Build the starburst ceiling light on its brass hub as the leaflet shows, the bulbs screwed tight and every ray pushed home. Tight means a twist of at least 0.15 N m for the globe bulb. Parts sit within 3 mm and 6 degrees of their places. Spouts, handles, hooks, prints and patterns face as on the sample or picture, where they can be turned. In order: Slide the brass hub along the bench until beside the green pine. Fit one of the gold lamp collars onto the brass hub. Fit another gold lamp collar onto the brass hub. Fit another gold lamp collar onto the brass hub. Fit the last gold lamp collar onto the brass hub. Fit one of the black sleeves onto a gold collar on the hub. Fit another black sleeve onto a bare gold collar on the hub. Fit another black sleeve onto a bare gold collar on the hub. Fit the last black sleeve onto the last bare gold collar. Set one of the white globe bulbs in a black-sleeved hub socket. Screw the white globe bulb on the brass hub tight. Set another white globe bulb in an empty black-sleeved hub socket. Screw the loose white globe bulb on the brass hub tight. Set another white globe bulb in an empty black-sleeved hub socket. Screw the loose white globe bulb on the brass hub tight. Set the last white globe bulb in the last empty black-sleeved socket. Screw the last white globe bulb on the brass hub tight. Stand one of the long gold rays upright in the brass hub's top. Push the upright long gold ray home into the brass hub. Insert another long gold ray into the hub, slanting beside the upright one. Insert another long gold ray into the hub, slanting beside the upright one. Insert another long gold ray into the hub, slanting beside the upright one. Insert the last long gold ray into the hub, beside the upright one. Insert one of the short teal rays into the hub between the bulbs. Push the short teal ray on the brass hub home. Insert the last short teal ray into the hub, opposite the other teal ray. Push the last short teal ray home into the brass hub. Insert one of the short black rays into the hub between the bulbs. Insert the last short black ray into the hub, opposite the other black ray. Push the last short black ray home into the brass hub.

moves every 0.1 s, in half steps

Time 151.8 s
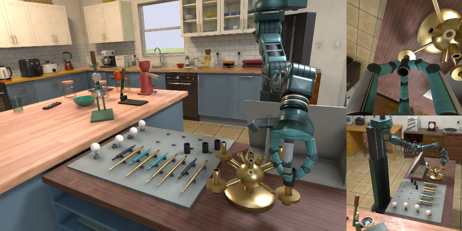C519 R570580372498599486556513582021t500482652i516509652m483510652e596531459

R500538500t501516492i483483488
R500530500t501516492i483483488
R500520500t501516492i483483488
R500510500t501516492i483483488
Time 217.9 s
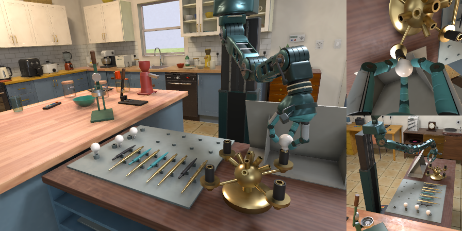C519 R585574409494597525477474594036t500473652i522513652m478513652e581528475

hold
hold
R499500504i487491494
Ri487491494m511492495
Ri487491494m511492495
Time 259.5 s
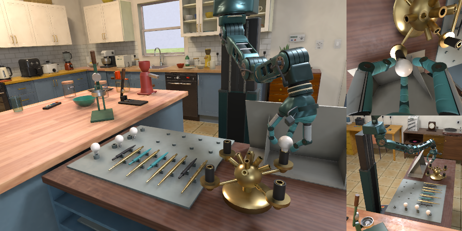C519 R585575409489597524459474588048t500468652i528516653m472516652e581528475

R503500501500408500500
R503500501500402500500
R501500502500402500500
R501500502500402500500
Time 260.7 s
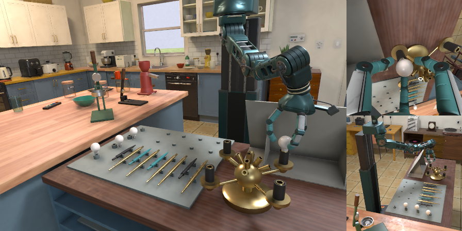C519 R585575409477597489413474457053t500466652i530517653m470517652e580524474

R500500500t500502500i496498499m502499500
Rt500504500i495497499m504498500
Rm504498500
Rt500504500i496498500m504498500
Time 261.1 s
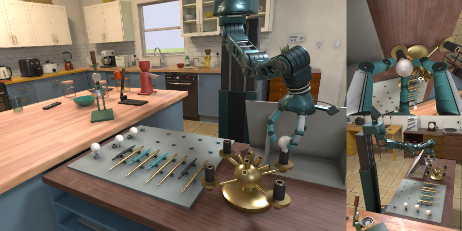C519 R585575409477597489413474458044t500469652i526515652m474515652e580524474

Rt500504500i496498500m504498500
Rt500504500i496498500m504498500
Rt500504500i501500500m504498500
Rt500501500i498499499m502499499
Rt500504498i492495497m507496497
Rt500507497i488493495m510494495
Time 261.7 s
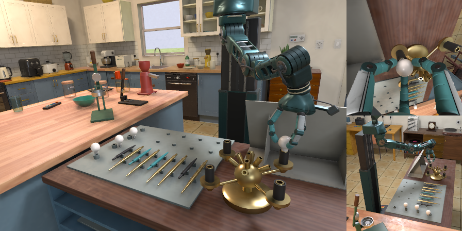C519 R585575409477597489413474458038t500473652i524514652m477513652e580524474

R500500500500506500500i489494496m509495496
R500500500500534500500
R501498497500564500500
R501500497500580500500
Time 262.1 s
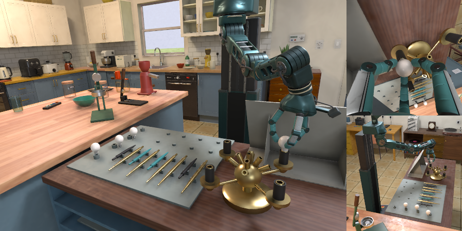C519 R585576409475597495406474479037t500473652i523513652m477513652e580524474

R499500496500582500500
R499500496500582500500t500507498i489494496m510494496
R499500498498578501500t500506498i491495497m509495497
R499500498498550501500
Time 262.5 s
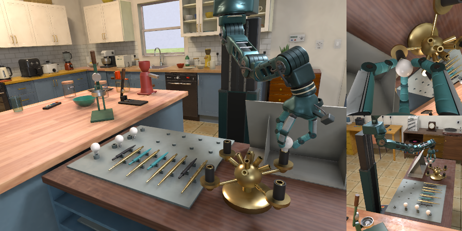C519 R585576409476597510410474535037t500473652i523513652m477513652e580526474

Rt500507498i490494496m510495496
Rt500508497i489493495m511494495
R500500500500500500500t500509497i487492495m513493495
Ri487492494m513493494
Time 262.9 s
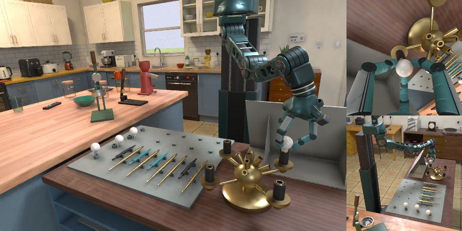C519 R585576409477597511413474542036t500474652i523513652m477513652e580526475

R500498500500506500500
R499498498500540500500
R497500497500576500500t500509496
R497500497500592500500
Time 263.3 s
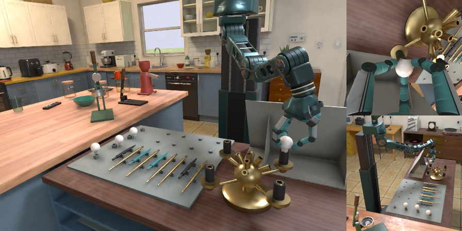C519 R585576409482597519433474570036t500473652i522513652m477513652e580527475

R497500497500590500500
R499500498498558501500
R502500499499524503500i489493495
hold
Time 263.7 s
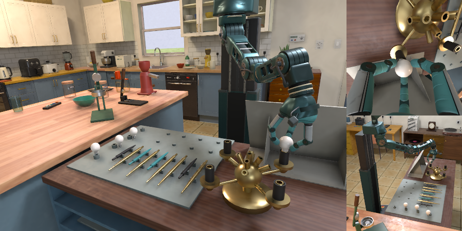C519 R585576408489597524460474588036t500473652i522513651m477513652e581528475

R502498499500502500500
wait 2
Rt500508497i492495497m510494496
Rt500503499i497498499m503498499
Rt500499500i501500500m499500500
Rt500499500m499501500
Rt500498500i501501500m499501500
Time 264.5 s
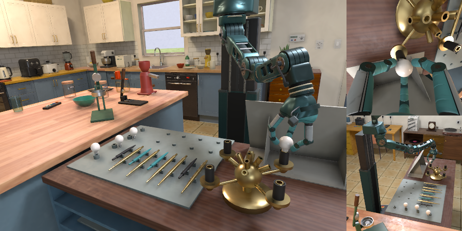C519 R585576408489597524460474588040t500472652i524514652m476514652e581527475

R501500502500494500500t500498500i501501500m498501500
R501500502500456500500t500495500i505503500m495503500
R501500502500416500500
R501500502500394500500i504502500
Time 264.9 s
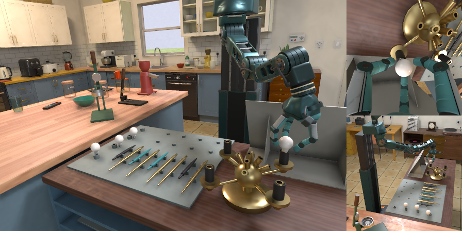C519 R585575408481597517429474566050t500467652i528516652m471517652e580527475

R501500504500390500500
R501500504500390500500t500499501
R501500504500390500500i501501501
R499500503500390500500
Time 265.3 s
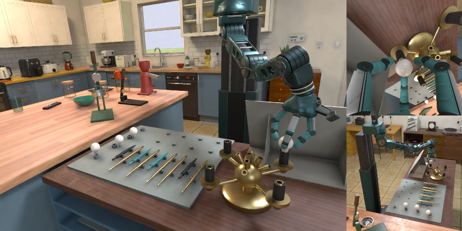C519 R585576409474596498404474494052t500465653i530517652m470517652e580525474

R499500503502398499500
R501500502502434499500
hold
hold
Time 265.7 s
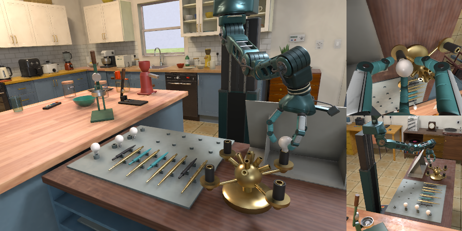C519 R585576409477597489413474458053t500465653i530518653m470517652e580523473

hold
Rt500506500i495497500m504497500
hold
Rt500506500i495497500m504497500
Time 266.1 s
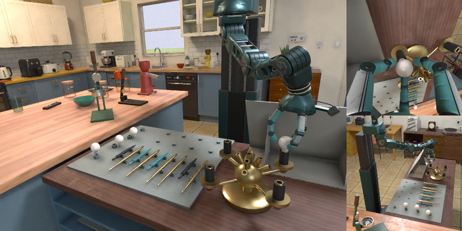C519 R585576409477597489413474458044t500471653i526515653m474515652e580523473

Rt500506500i495497500m504497500
Rt500506500i495497500m504497500
Rt500501500i498499500m504497500
Rt500504498i495497498m504498498
R497500499t500508496i490494495m509495496
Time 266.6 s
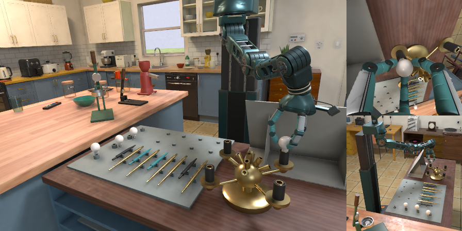C519 R585576409476597489413474458037t500473653i524514653m477514653e580523473

Rt500513495i485491493m513492494
R498498501500506500500t500513495m514492494
R499498498498538501500
R499498498498574501500
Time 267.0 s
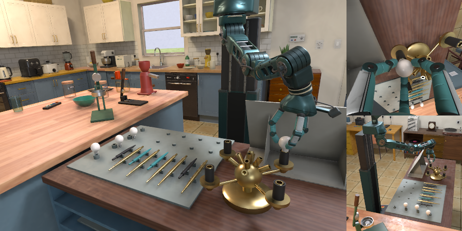C519 R585576408474596493407473474036t500474653i523513652m477513652e580523474

R499498496500592500500
R497498497500590500500
R497498499500560500500
hold
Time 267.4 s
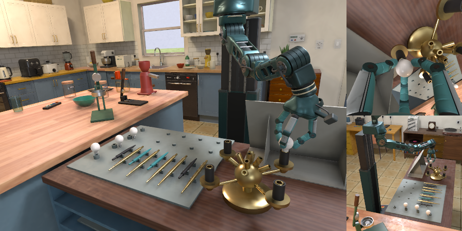C519 R585576408474596507406474522036t500474653i523513652m477513652e580524474

hold
R498498501498504501500
hold
hold
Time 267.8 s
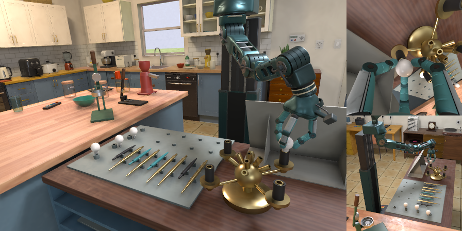C519 R585576408474596506406473523036t500474653i523513652m477513652e580525474

R498498501500540500500
R497498499500580500500
R495498497500598500500
R495498497498594501500
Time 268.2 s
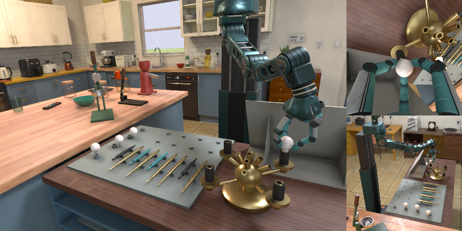C519 R585576408481596519430473566036t500474653i523513652m478513652e580525474

R497498499498560501500
R498498501498526501500
hold
hold
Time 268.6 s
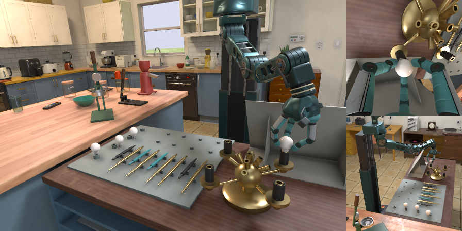C519 R585576408485596521443474578036t500474653i523513652m478513652e581527475

R496498501500548500500
R496498499500588500500
R496498499500570500500i487491494m512492494
R498498501498530501500i487491494m512492494
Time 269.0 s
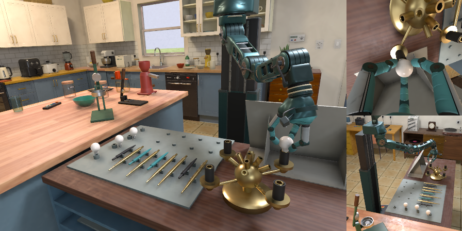C519 R585576408495596526478474594036t500474653i523513652m477513652e581527475

Ri487491494m513492494
Ri487491494m513492494
R500498500501502502500i487491494m513492494
Ri487491494m513492494
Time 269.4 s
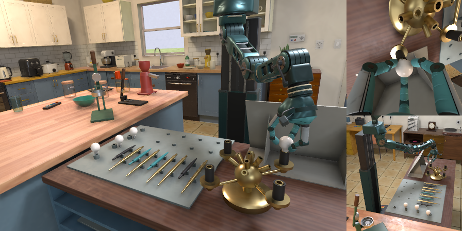C519 R585576408494597526479474594036t500474653i523513652m477513652e581527475

R498498501500502500500t500506498i493495497m507496497
Rt500499500i499500500m501500500
R498498501500502500500i501500500m499500500
Rt500499500i502501500m499501500
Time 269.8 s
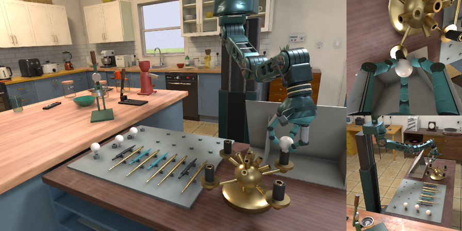C519 R585576408495596526479474594039t500472653i524514652m475514653e581527475

R501492497500500500500t500499500i502501500m499501500
R502480493501498502500t500498500i503501500m498501500
R499462490t500492499i507504500m494504499
R494444489501496504500t500491500i507504500m493504500
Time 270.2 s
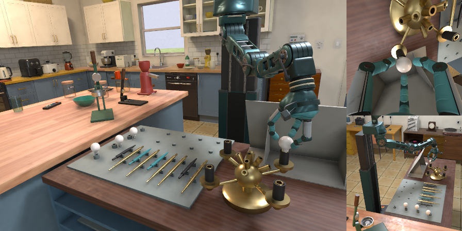C519 R585570406493596526478473594050t500466653i528516652m472516652e581523473

R470448497t500494500i506503500
R432470511502498499500
R403498525501498497500
R391512535499498498500
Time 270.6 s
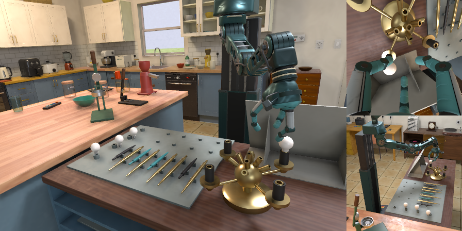C519 R573565408493596526477473593058t500463653i532519653m468519653e574523473

R393518539497498499500
R395518540497500499500
R400518541497500499500
R400518543
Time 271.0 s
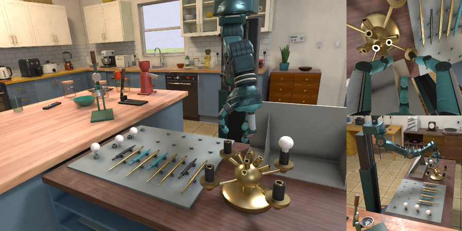C519 R548569418494597524476475594058t500463653i533519653m468519653e562533479

R399520545497498499500
R398520548
R401520551496500499500
R403520552496500499500
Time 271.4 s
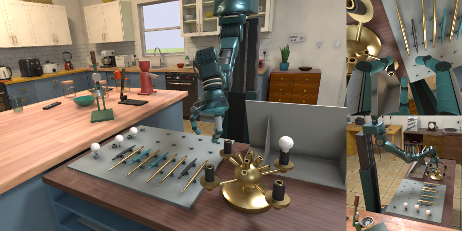C519 R527573428494598521475478594058t500463653i533519653m468519653e550540487

R404520554496498499500
R404518554496498499500
R406518555494500500500
R407518557494500500500
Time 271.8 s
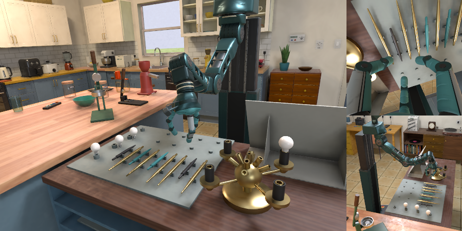C519 R506577439495598517474482595058t500463653i533519653m468519653e539544495

R406518560494500502500
R406518562494500502500
R411518562494498500500
R411518564494498500500
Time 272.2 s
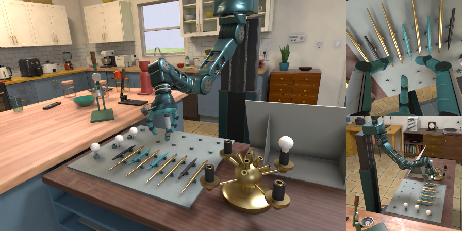C519 R487581452494599512473487595058t500463653i533519653m468519653e530546505

R411516564492500502500
R412516566492500502500
R416516567492500502500
R422514563492500502500
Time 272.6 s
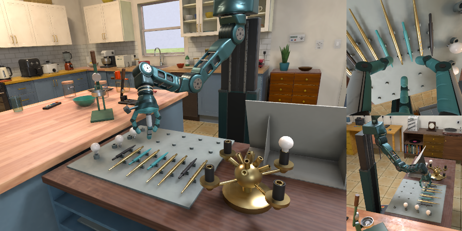C519 R469585466493600506474492596058t500463653i533519653m468519653e521545514

R434512555494500502500
R450508541494500502500
R470504524
R489502510
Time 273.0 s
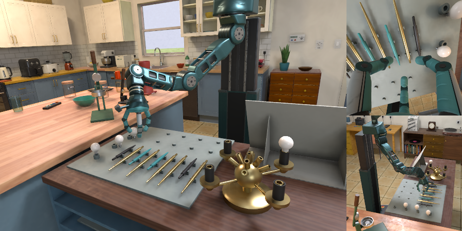C519 R459586474492600503473495596058t500463653i533519653m468519653e515543520

hold
hold
hold
hold
B501500500
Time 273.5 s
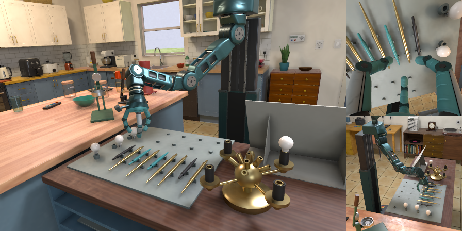C519 R459586474492600503473495596058t500463653i533519653m468519653e515543520

B502500500
B504500500
B506500500
B507500500
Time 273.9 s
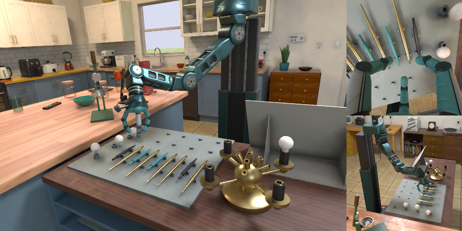C519 R459586473492600503473495596058t500463653i533519653m468519653e515543519

B508500500
B509500500
B510500499
B511500499
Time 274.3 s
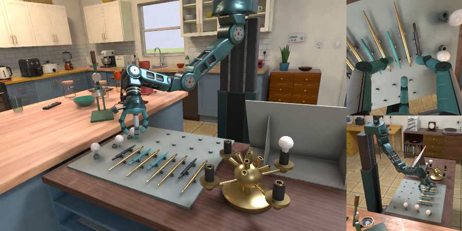C519 R457586469492600503474495596058t500463653i533519653m468519653e513543515

B511500499
B510500500
B510500500
B509500500
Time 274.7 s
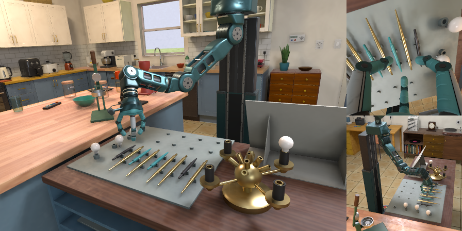C519 R454586465492600503474495596058t500463653i533519653m468519653e511543512

B508500499
B507500499
B506500500
B504500500
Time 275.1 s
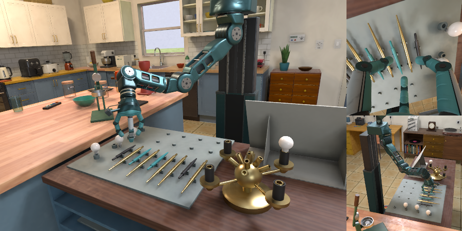C519 R453586463492600503474495596058t500463653i533519653m468519653e509543509

hold
hold
B501500500
B502500500
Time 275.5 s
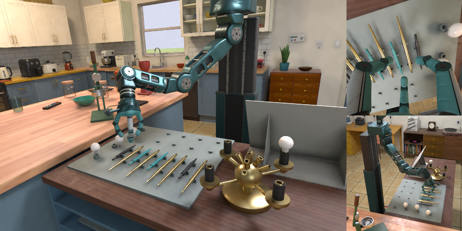C519 R453586463492600503474495596058t500463653i533519653m468519653e509543509

B503500500
B503500500
B504500500
B504500500
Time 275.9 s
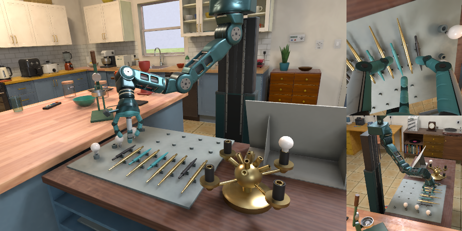C519 R452586461492600503474495596058t500463653i533519653m468519653e508543507

B505500500
B505500500
B506500499
B505500499
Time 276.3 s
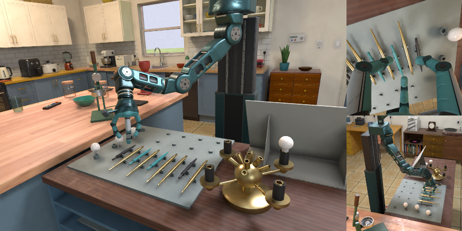C519 R451586460492600503474495596058t500463653i533519653m468519653e507543506

B505500500
B504500500
B504500500
B503500500
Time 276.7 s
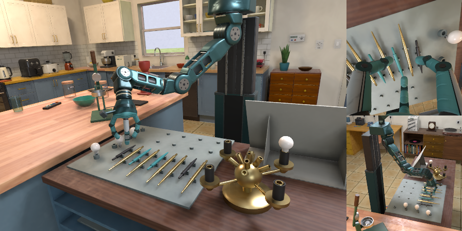C519 R450586458492600503474495596058t500463653i533519653m468519653e506543504

hold
B501500500
hold
hold
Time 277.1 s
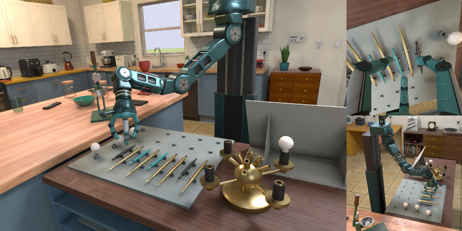C519 R449586458492600503474495596058t500463653i533519653m468519653e506543503

hold
R492502515498502501500
R483506533497502503500
R473508553494504506500
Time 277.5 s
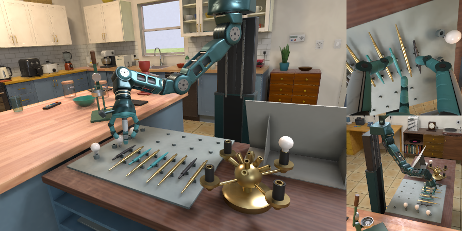C519 R448587461491600502475496597058t500463653i533519653m468519653e505544506

R467508566492506507500
R462510578492506509500
R460512585490506509500
R462514588490506509500
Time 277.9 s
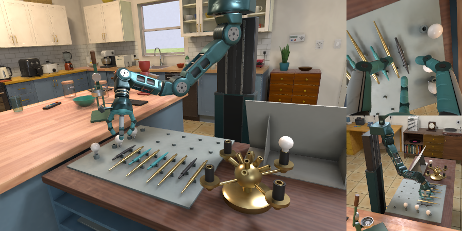C519 R440589476485599496479501598058t500463653i533519653m468519653e505549516

R462512588491508511500
R468512582491508511500
R472514570492506509500
R483520550496504506500
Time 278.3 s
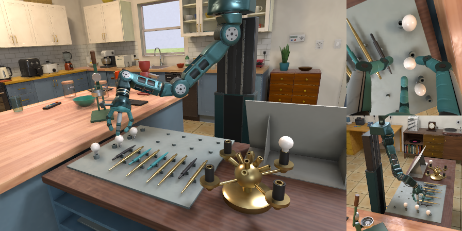C519 R433592493478597491484506599058t500463653i533519653m468519653e506553527

R490524528497502503500
R497516509
hold
hold
